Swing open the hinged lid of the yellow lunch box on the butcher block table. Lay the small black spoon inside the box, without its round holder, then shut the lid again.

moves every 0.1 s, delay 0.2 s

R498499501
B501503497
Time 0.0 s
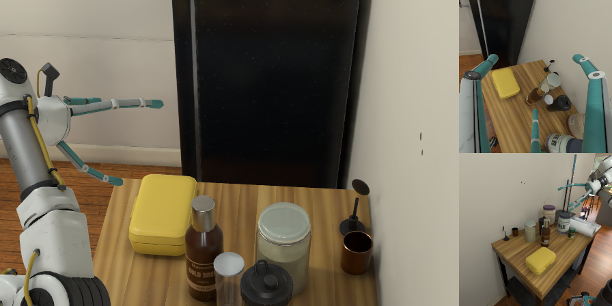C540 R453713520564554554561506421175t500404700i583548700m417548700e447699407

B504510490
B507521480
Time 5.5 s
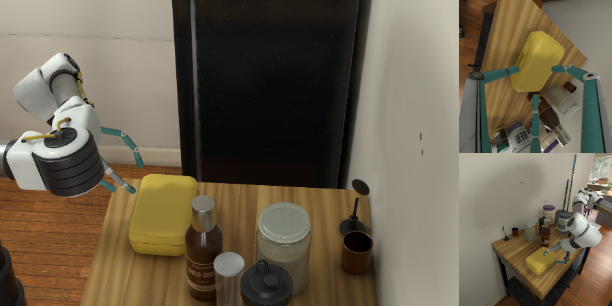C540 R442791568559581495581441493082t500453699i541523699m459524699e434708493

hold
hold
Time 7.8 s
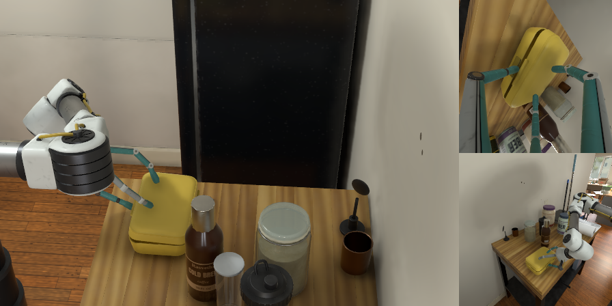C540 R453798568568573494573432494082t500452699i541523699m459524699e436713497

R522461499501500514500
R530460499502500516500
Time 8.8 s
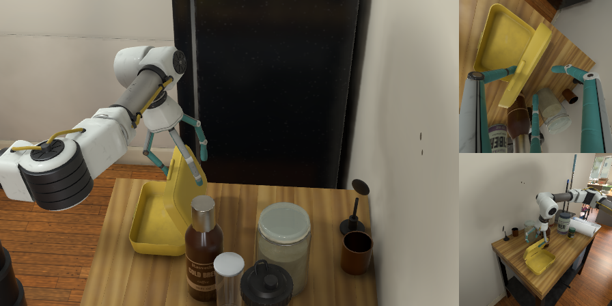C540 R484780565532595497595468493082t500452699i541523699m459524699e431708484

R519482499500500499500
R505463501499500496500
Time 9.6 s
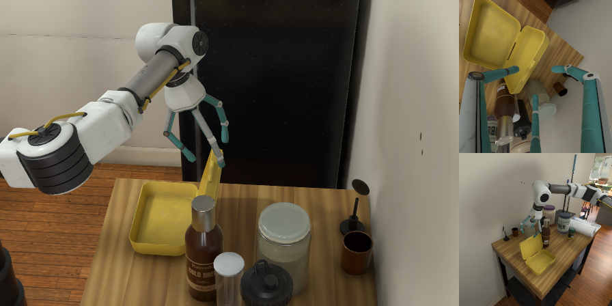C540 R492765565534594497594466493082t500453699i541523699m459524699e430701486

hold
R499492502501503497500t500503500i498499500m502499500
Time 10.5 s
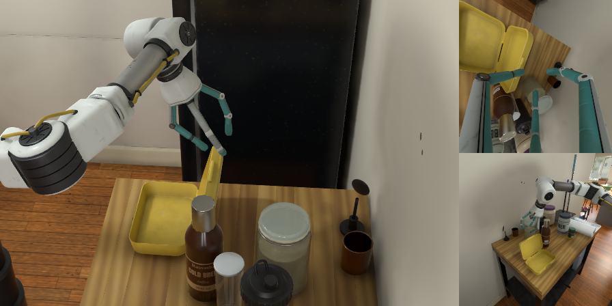C540 R497758565549587500584453475050t500469699i528516699m473516699e428698483

R543518506509514484500t500498501i503502502m496502502
R546522506509513484500
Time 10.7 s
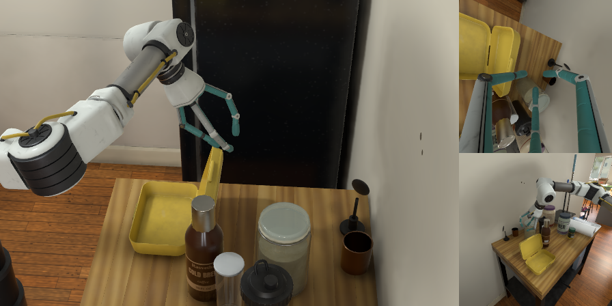C540 R504758566556583500578447466043t500471699i524514698m476514698e429700484

R549526506509513484500t500498501
R551528506509513484500i501501500
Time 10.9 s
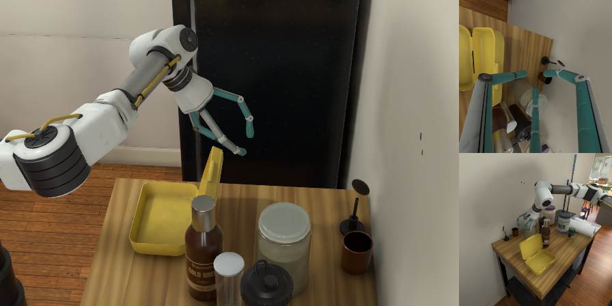C540 R512761567564577500569443456043t500472699i524514699m476514699e430703486

R553530506509513484500
R552531507509513483500
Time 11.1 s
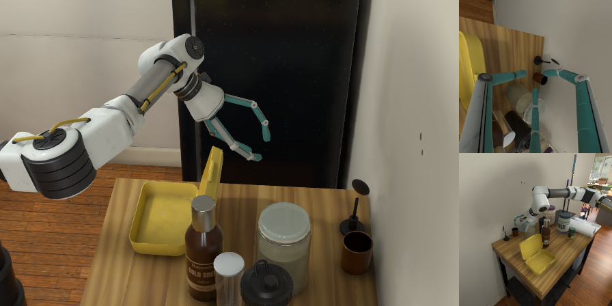C540 R521766567570571499561440448046t500470699i525514700m475514700e433707489

R551531507509513483500
R549529507509513483500
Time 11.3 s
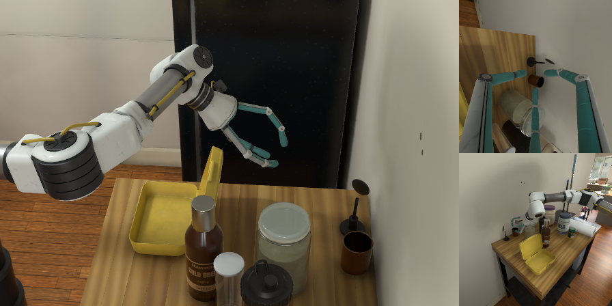C540 R531771568576565497551438440046t500471699i525515699m474514700e435712494

R545525507509513484500
R540521507509513485500
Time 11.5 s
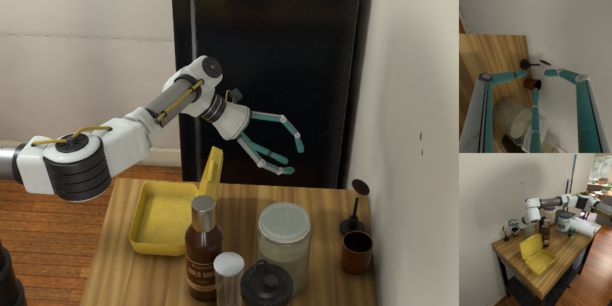C540 R540776569581558494540437433046t500471699i525515699m474514700e438717499

R531515506508511487500
R523510505506509489500
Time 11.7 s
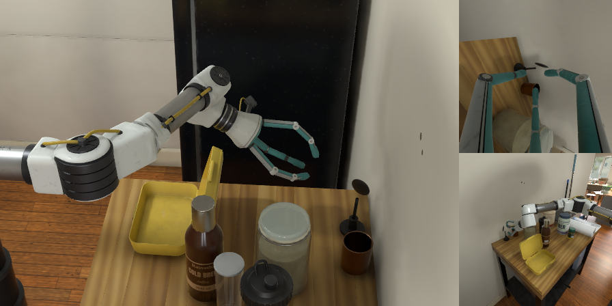C540 R548780570586551490529438427046t500471699i525515699m474514700e439722505

R512505503
R505501502
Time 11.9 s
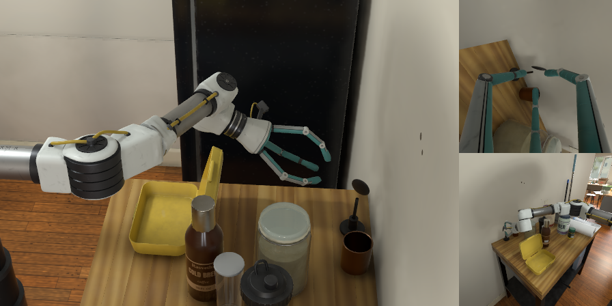C540 R554782571588545487519440422046t500471699i525515699m474514700e440726510

hold
R499499501500500499500
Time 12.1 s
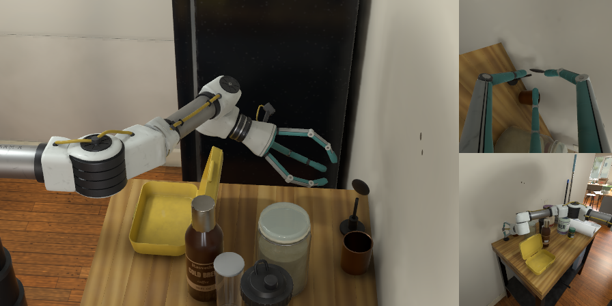C540 R557783571589542485514441421046t500471699i525515699m474514700e440727512

R498499501
hold
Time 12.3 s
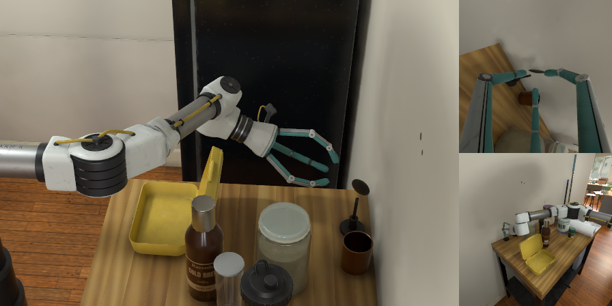C540 R557783571590542485514441421046t500471699i525515699m474514700e441727512

hold
hold
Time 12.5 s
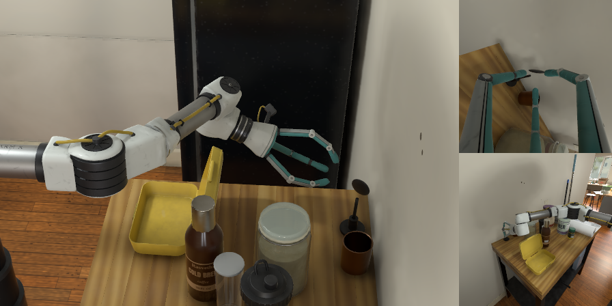C540 R557783571590541485514441421046t500471699i525515699m474514700e440728512

hold
R508503499t500505500i496497500m505498500
R517507497
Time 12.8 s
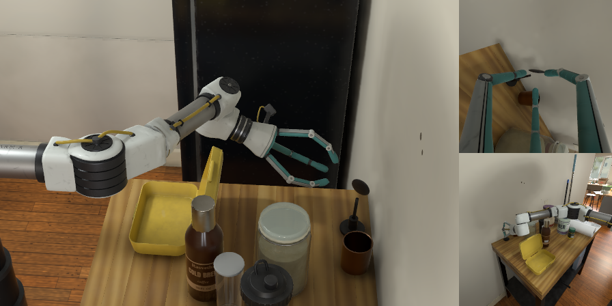C540 R557783571590541485514441421046t500471699i525515699m474514700e440727512

R525511496t500505500i496497500m505497500e502506520
R527512496t500505500i496498500m504497500e502504524
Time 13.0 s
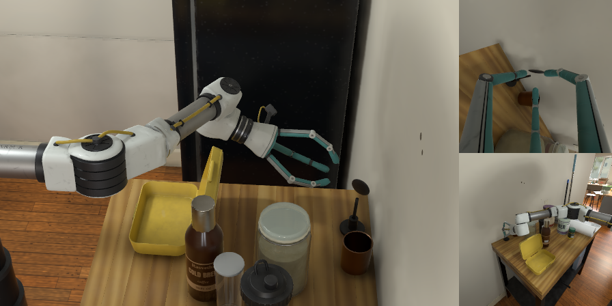C540 R559784570590541485514441421039t500475699i522513699m478513700e441729513

R527510496t500509498i489494497m511493497e501505524
R526510496t500501500i499499500m502499500
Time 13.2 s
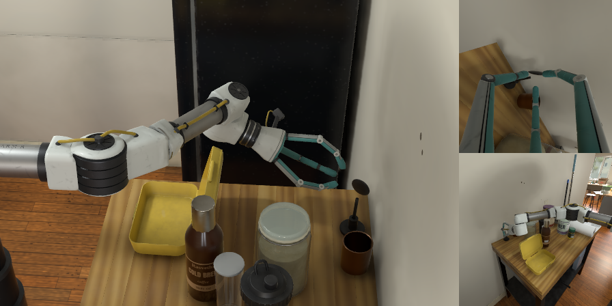C540 R565787569590541484514441421031t500478699i520511699m481511699e441729517

R524510496t500507498i492495497m509495497
R521510496t500497502i504502502m496503502
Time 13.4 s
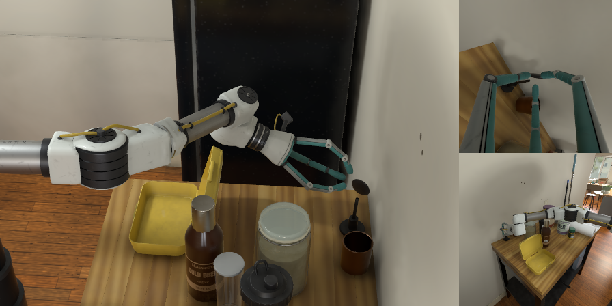C540 R569788569590541485514440421021t500482698i514508698m486508698e441730521

R513506498t500498501m496502501
hold
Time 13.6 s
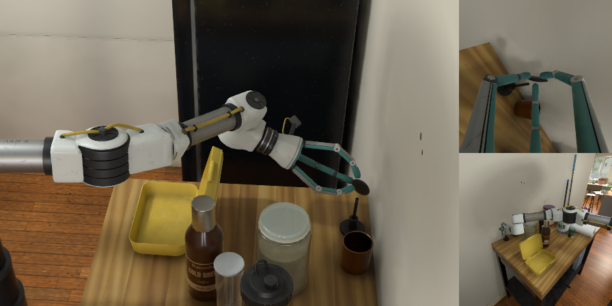C540 R573790568590541484514441421018t500484698i513507697m488507698e441733525

hold
hold
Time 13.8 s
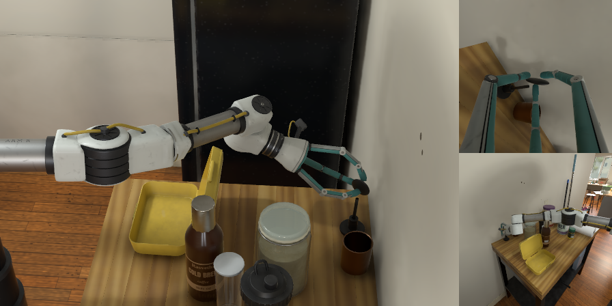C540 R575791568590541485514441421029t500479700i518510700m482510699e441734527

R498499500
Rt500503500i497499500m502499500
Rt500505500i495498500m504498500
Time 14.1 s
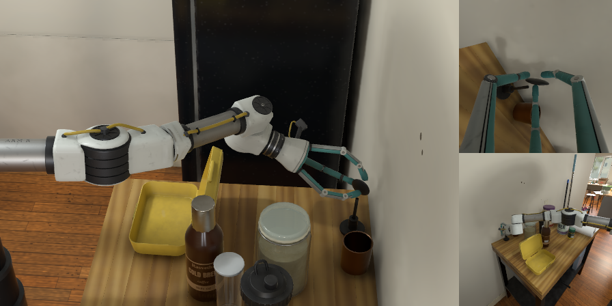C540 R575791568590541485514441421029t500479700i518510700m482510699e441734526

Rt500505500i495497500m504498500
Rt500505500i495497500m504498500
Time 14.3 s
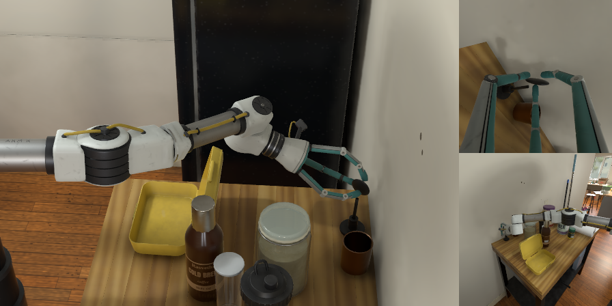C540 R575791567590541485514441421022t500483700i515509700m484509699e441734526

Rt500505500i495497500m504498500
Rt500505500i495497500m504498500
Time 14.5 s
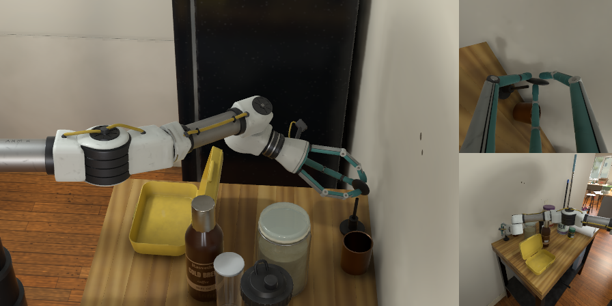C540 R575791567590541485514441421018t500485700i513507700m486508699e441734526

Rt500501500i495497500m500500499
Rt500501499i499499499m502499499
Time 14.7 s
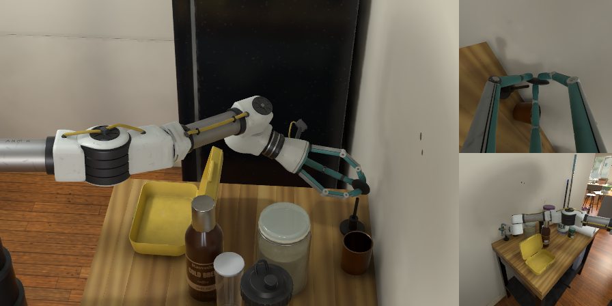C540 R575791567590541485514441421013t500488700i510505700m487508700e441734526

Rt500506498i494497497m508495497
Rt500511496i488494494m514492495
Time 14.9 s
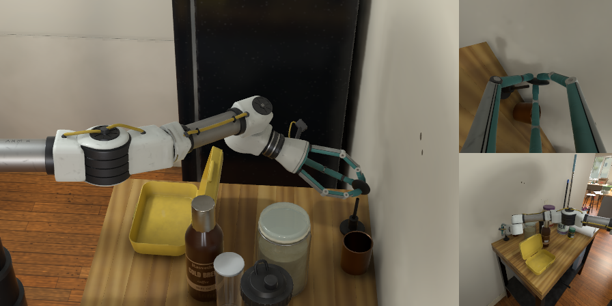C540 R575791567590541485514441421013t500488699i509504700m486508699e441734526

R499497501t500512495i484492493m517490493
R499491502t500510496m518490493
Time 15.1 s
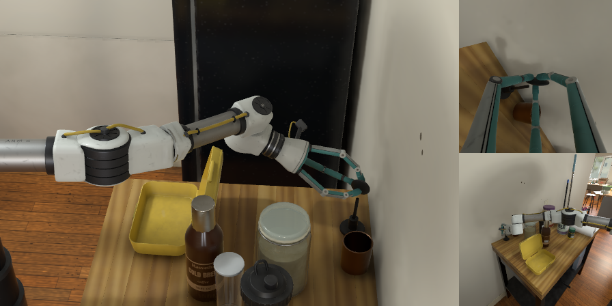C540 R575791567590541485514441421007t500492698i506502698m487508699e441734526

R499483502t500508498i487496496m519489493
R498475502t500507498i488497496m518490493
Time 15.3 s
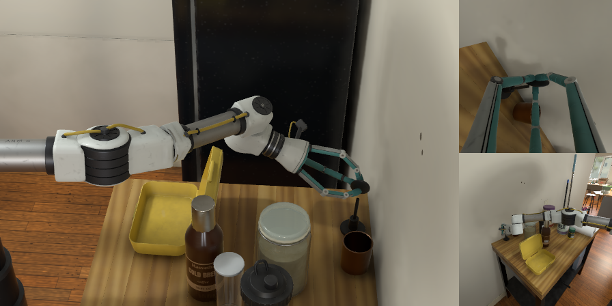C540 R575791567590541485514441421006t500493697i506501697m487508699e441733526

R498470501
R498469501i487498495m517490493
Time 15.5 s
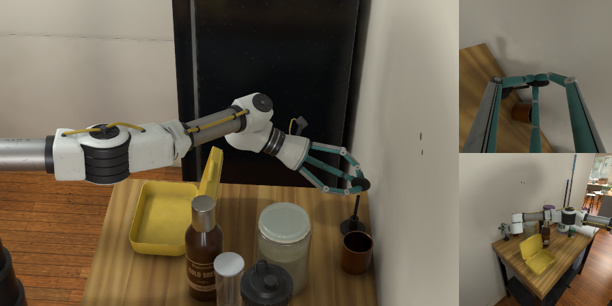C540 R575787568590541485514441421006t500493698i506501698m487507699e441731525

R499472501
R499480502
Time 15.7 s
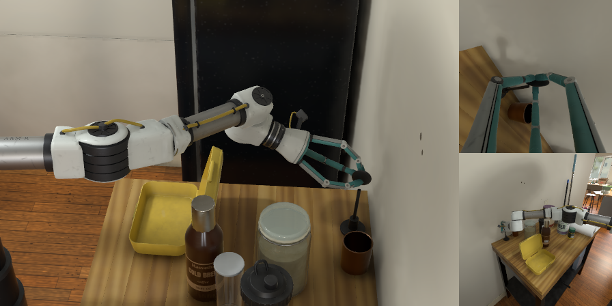C540 R575781568590541485514441421006t500493698i506501698m487508699e441729524

Ri487499496
hold
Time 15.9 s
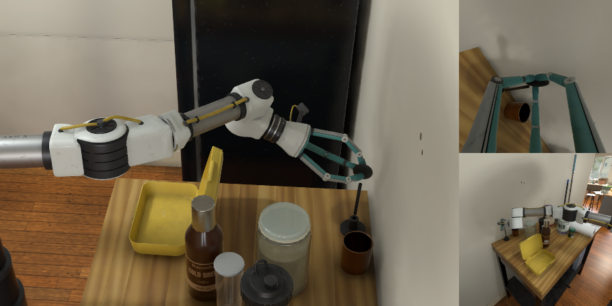C540 R575778568590541485514441421006t500493698i506501698m487507699e441727524

hold
R490489507503501501500i486500496m518490493
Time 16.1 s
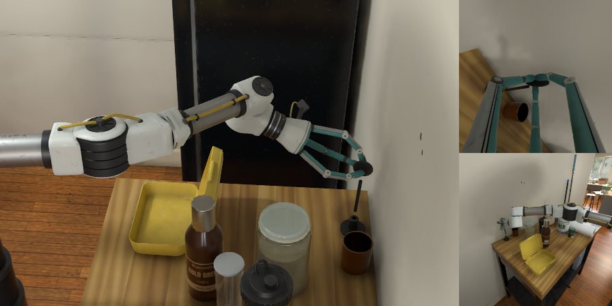C540 R575777568590541485514441421006t500493698i506501698m487507699e441726524

R480479513505502503500
R467466520509504506500
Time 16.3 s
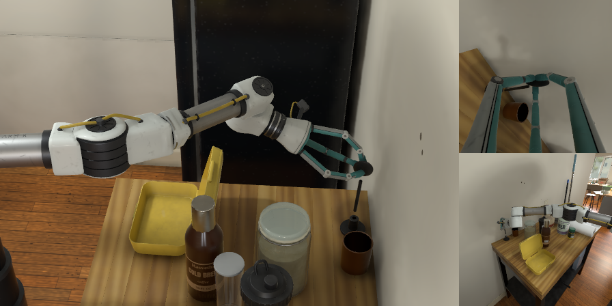C540 R574776569590542485514442420006t500493698i506502698m487508699e441726524

R458460523511505508500
R452456524513506509500
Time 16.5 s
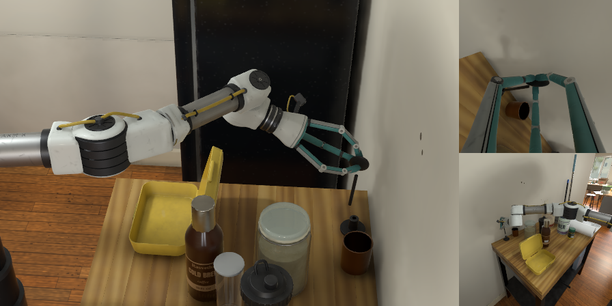C540 R570772571588545485514445417006t500493698i506502698m487508700e441722521

R449457522514507509500
R446459519515507510500t500506498i486501495m518489492
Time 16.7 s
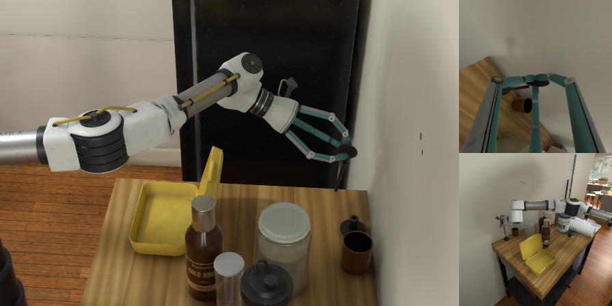C540 R560764576585551486513454412006t500493698i506502698m487508700e440717519

R444461516515508511500
R441464513516508511500
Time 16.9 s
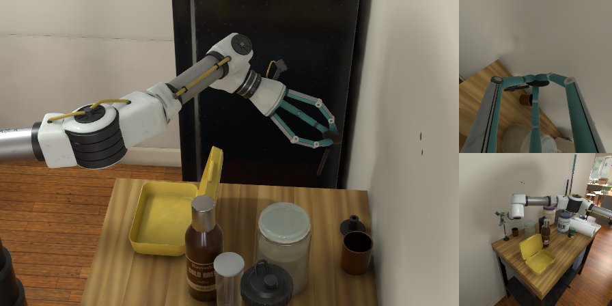C540 R550757579581557488512463408006t500493698i505502698m487507700e439712516

R439468510516508511500
R437473506517508512500
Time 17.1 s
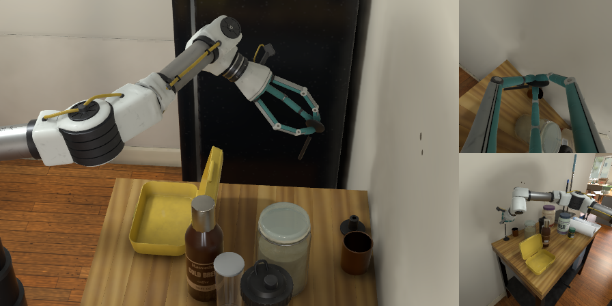C540 R540752581577563490510473404006t500493698i505502698m487507700e438708513

R436477501518509512500
R435484497518509513500i486501496m519490492
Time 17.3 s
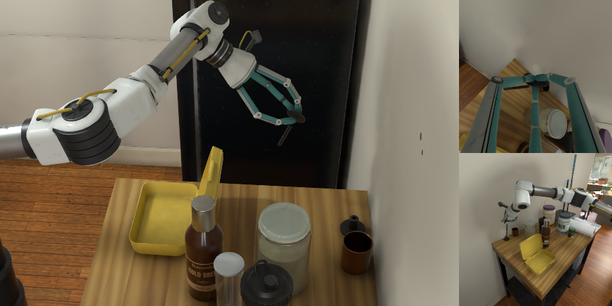C540 R532748582573567492508480402006t500493698i505502698m487507700e437705509

R434491493519509513500
R435499490519509513500
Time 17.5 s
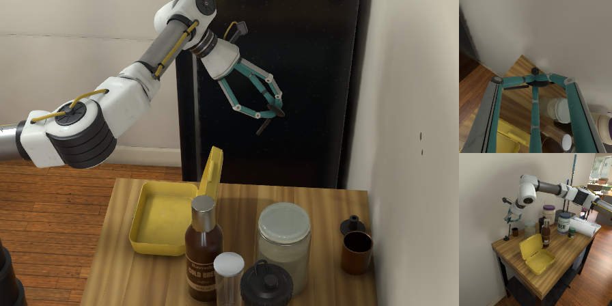C540 R521746582568573496504491400006t500493698i505502698m487507700e436704503

R437507487519509513500
R440517483518509513500
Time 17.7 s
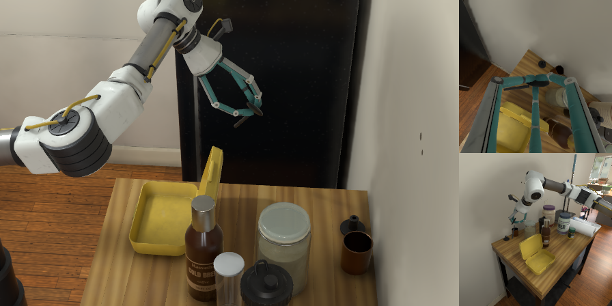C540 R506745580561579503498505400006t500493698i505502698m487508700e434704497

R443524481519509514500
R448533479518509514500
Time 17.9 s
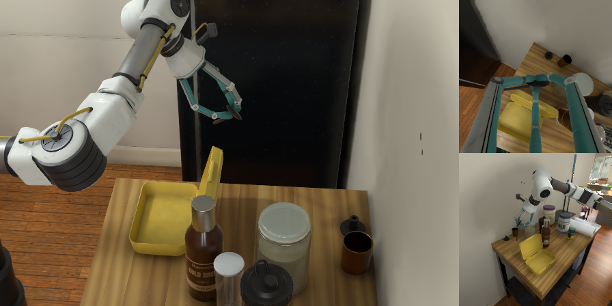C540 R498747578557582507493513401006t500493698i505502698m487508700e433707489

R452540478518509513500t499505499m520490492
R458548477517509512500
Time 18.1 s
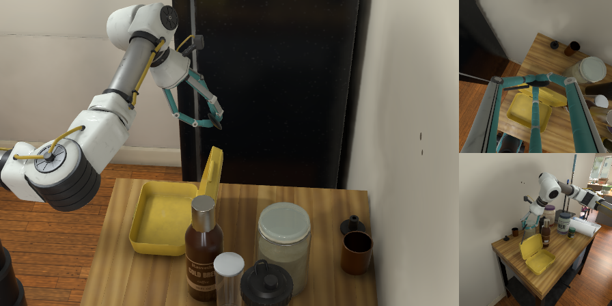C540 R489753574551585514487523404006t500493698i505502698m487508700e430713481

R463552477517508512500
R469556478516507511500
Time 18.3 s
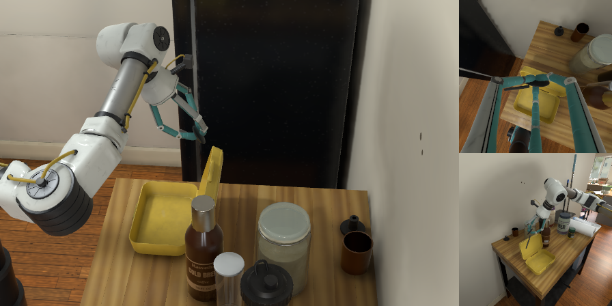C540 R479763570545587521478534409006t500493698i506502698m487508700e427720473

R474559479515507511500
R478561481514506510500
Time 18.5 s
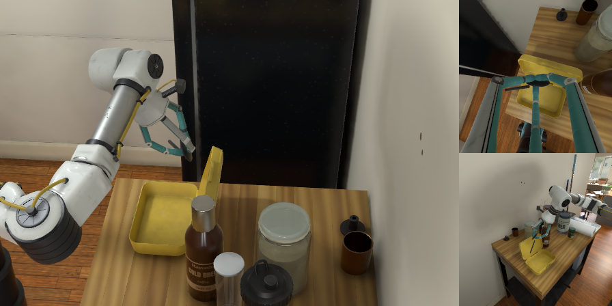C540 R475770567542587526473539412006t500493698i506502698m487508700e422728465

R482560482512506509500
R487552485510505507500
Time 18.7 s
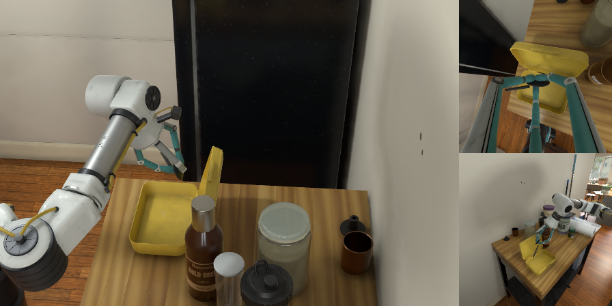C540 R470783563537587534466546418006t500493698i506502698m487508700e417736458

R491542488508504505500
R495525494
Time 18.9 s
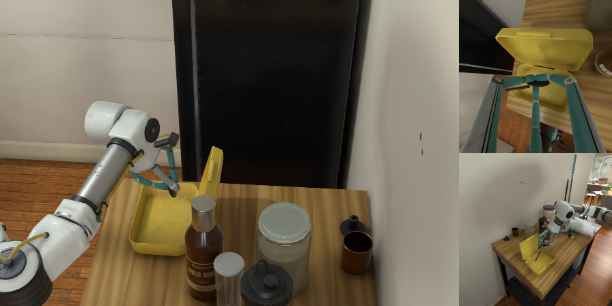C540 R468793560534586538462549422006t500493698i506502698m487508700e411742453

hold
hold
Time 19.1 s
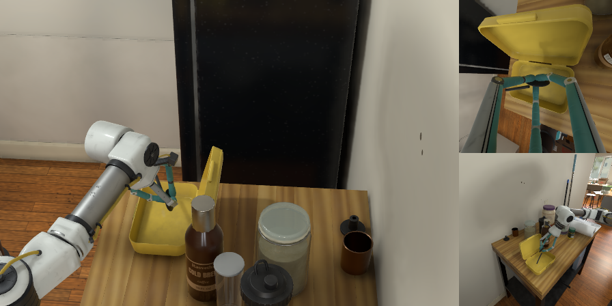C540 R467797559533586539460551424006t500493698i506502698m487508700e407746451

hold
hold
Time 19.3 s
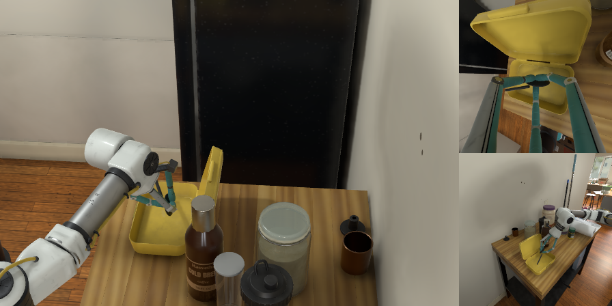C540 R467797559533585540460551424006t500493698i506502698m487508700e407746450

R498510501
R498520502500499500500
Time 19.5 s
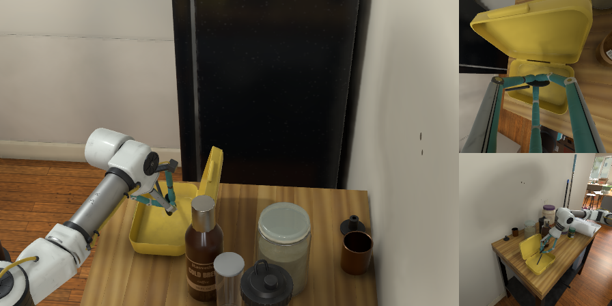C540 R467797559533586540460551424006t500493698i506502698m487508700e407746451

R497529502t499504498i487501496m520489491
R498530502e493511497
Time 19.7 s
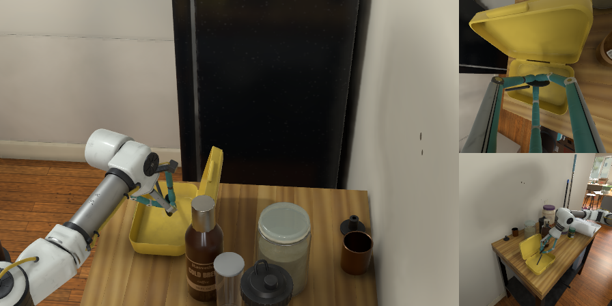C540 R467800559533586540460551424006t500493698i506502698m487508700e407747450

R498529501
R499525501
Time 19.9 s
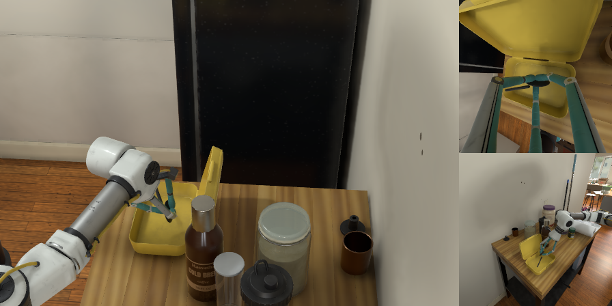C540 R467807559533586540461551424006t500493698i506502698m487508699e406750450

R499520501
R499513501
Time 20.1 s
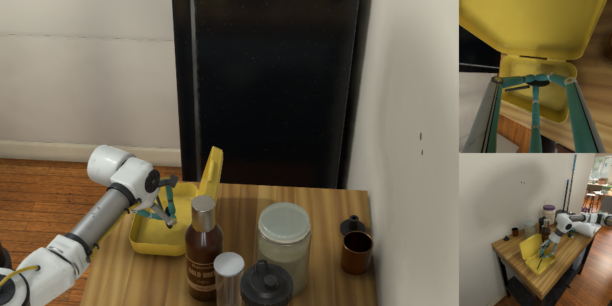C540 R467811559533586540461551423006t500493698i506502698m487508699e405751450

R499507501
R499503501
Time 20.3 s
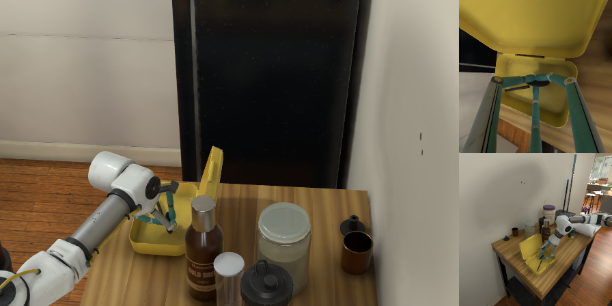C540 R467814559533586540461551424006t500493698i506502698m487508699e405753451

hold
hold
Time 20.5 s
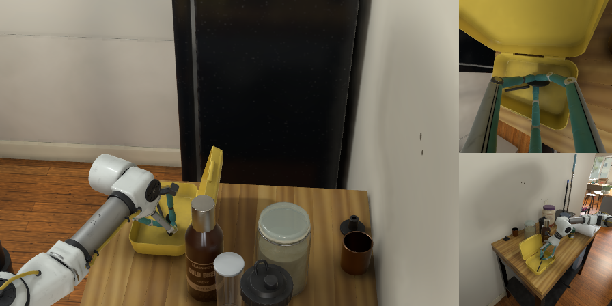C540 R467814559533586540461551424006t500493698i506502698m487508699e405753451

hold
Rt499503499i490500497m515491494
Rt500501499i497500499m505497498
Rt500499500i501500500m500501500
